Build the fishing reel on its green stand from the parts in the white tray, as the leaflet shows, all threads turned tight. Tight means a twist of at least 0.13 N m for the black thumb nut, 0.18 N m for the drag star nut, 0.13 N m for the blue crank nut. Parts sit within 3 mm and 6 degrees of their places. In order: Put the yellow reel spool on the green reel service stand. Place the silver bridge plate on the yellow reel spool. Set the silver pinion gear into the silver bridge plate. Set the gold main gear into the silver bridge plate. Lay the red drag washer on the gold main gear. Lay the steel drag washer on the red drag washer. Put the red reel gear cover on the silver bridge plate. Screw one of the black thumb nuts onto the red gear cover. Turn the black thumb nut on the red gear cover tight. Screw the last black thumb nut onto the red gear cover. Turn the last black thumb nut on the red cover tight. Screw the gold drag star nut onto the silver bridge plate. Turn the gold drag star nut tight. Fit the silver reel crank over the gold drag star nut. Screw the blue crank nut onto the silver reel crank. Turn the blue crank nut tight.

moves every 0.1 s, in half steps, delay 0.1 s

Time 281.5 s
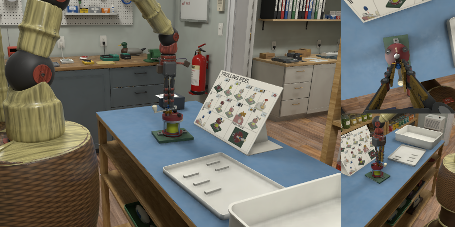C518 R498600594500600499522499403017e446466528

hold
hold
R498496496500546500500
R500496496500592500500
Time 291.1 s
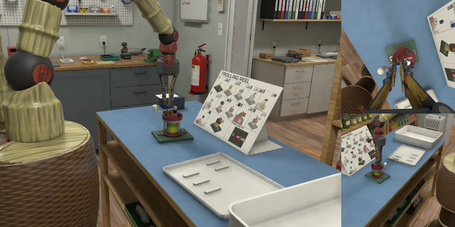C518 R498599594500600499600500497010e446466528

R498504496500566500500
R498504496500528500500
R498504496500508500500
hold
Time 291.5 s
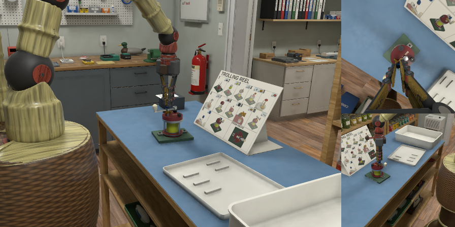C518 R498599594500600500590500457015e446466528

hold
hold
hold
hold
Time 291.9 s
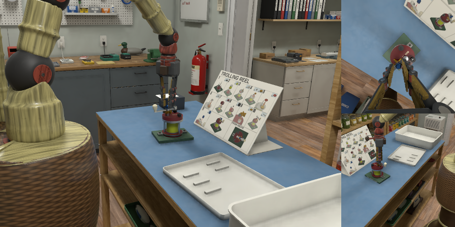C518 R498600594500600499590500457025e446466528

hold
R500494498500454500500
R500492498500408500500
R500492496500392500500
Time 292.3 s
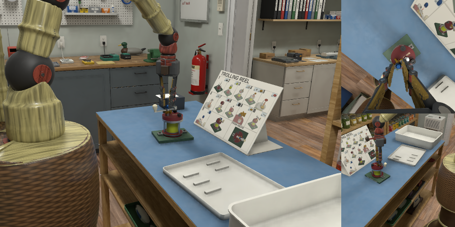C518 R498599594500600499598500479025e446466528

R500494496500392500500
R500496496500390500500
R500498498500390500500
R498498498500390500500
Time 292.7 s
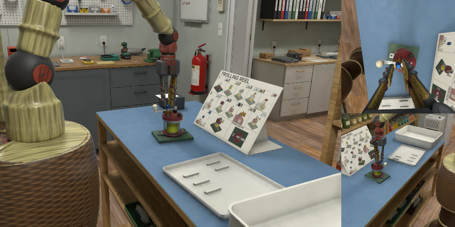C518 R498599594500600499582500557025e446466528

R498496496500390500500
R500496496500390500500
R500496496500392500500
R500496496500392500500
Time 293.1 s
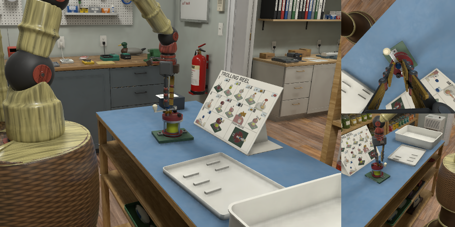C518 R498599594500600500513500599025e446466528

R500496498500390500500
R500496498500390500500
R500496498500390500500
R500496498500390500500
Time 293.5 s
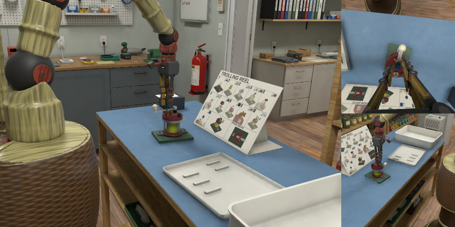C518 R498599594500600500437500577025e446466528

R498498496500390500500
R498498496500392500500
R500496498500392498500
R500496498500390498500
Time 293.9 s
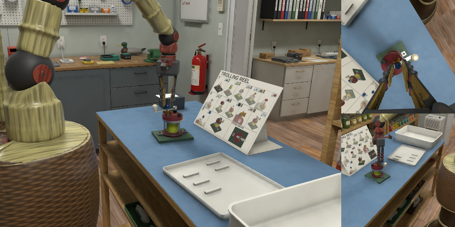C518 R498599594500600500400500506025e446466528

R498496498500390500500
R498496498500390500500
R500496498500390500500
R500496496500390500500
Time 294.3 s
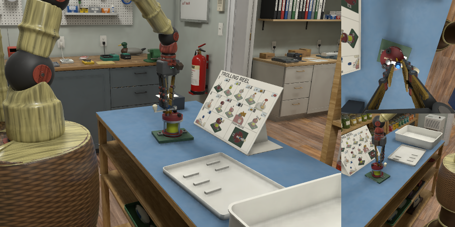C518 R498599594500600500428500431025e446466528

R500496496500392500500
R498496498500392500500
R498498498500398500485
R498500498500432500500
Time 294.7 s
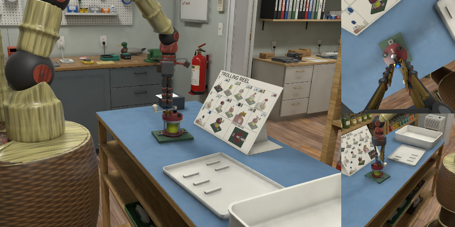C518 R498599594500600499501499400025e446466528

R500500498500470500500
hold
R500498496
hold
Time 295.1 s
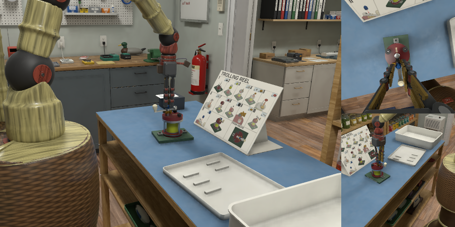C518 R498600594500600499523499403018e446466529

hold
hold
R498498496502500500493
hold
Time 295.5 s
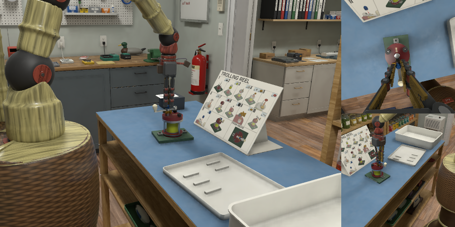C518 R498600594500600499523499403016e446466528

R498498496500500500500
hold
R498502496498508500500
R498504496500546500500
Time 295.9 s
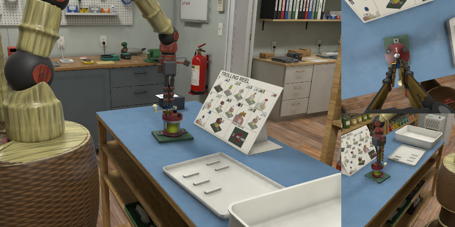C518 R498599594500600500522500402011e446466528

R498504496500586500500
R498504496500606500500
R498504496500612502500
R498504496500612502500
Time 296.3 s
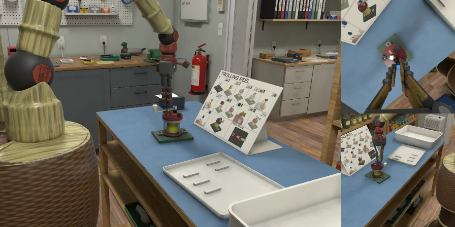C518 R498599594500600500461500408011e446466528

R498504496500612500500
R498504496500612500500
R498504496500612500500
R498504496500610502500
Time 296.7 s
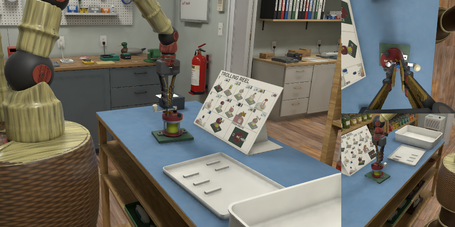C518 R499599594501600500406500467011e446466528

R498504496502610502500
R498504496502612500500
R498504496500612500500
R498504496500612502500
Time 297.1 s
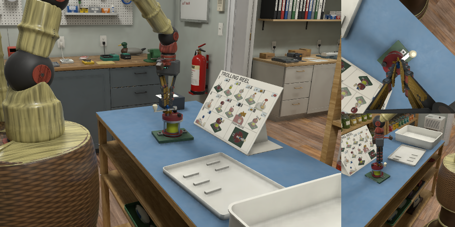C518 R499599594501600500412501547011e446466528

R498504496500612502500
R498504496500612500500
R498504496500610500500
R498504498502610500500
